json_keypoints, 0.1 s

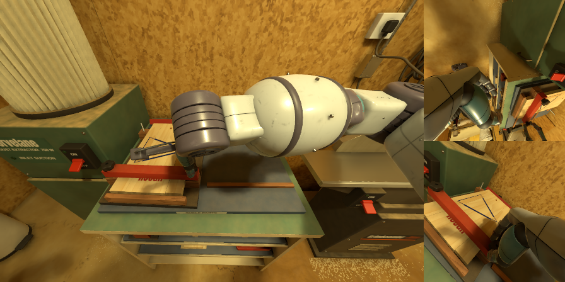R 547 71 909, 0 1 -100, 97 25 0, 26, tips 20 32 153, 29 76 155, 6 80 154. L 296 473 912, 51 -86 0, 0 0 100, 45, tips 21 -25 153, 30 -90 154, 6 -90 155. Base. Head 0 40. Camera 259 -1 1253, 77 0 -64, 0 -100 0
{"right": {"points": [546.7, 69.3, 1029.4, 524.7, 64.9, 909.3, 569.1, 76.6, 909.5], "thumb": [20.1, 31.7, 153.3], "index": [29.0, 76.1, 154.8], "middle": [5.8, 79.9, 154.3]}, "left": {"points": [235.2, 576.3, 912.6, 296.4, 473.1, 945.0, 296.6, 473.3, 879.8], "thumb": [21.5, -24.8, 152.7], "index": [30.0, -90.4, 154.4], "middle": [6.2, -90.5, 154.9]}, "base": [0.0, 0.0, 0.000], "head": [-0.001, 0.699]}

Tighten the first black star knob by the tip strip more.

{"right": {"points": [548.5, 70.3, 1030.4, 533.5, 71.3, 910.3, 564.4, 69.8, 910.5], "thumb": [26.0, 67.7, 140.3], "index": [28.8, 51.3, 144.9], "middle": [6.6, 68.3, 149.6]}, "left": {"points": [235.3, 576.8, 912.2, 296.5, 473.6, 944.7, 296.6, 473.7, 879.5], "index": [30.1, -90.9, 154.7], "middle": [6.2, -90.8, 154.4]}, "base": [0.1, 0.0, 0.000], "head": [-0.002, 0.699]}
